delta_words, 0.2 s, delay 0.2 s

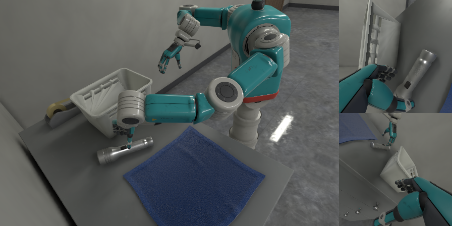R -34 365 667, -12 99 -8, -82 -14 -55, 63, tips 10 -8 81, 14 69 82, 3 70 83, -8 70 80, -19 69 68. L -168 406 372, -24 95 -21, 39 -10 -91, 52, tips 10 0 82, 14 -62 83, 3 -62 83, -8 -62 80, -18 -63 71. Camera 476, -7 65 75, 99 11 0

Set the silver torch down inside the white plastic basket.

R right 0 L left 8 down 1 away 4 tipnear 1 cw 2t500501500i500499500m500500500r500500500l500500500
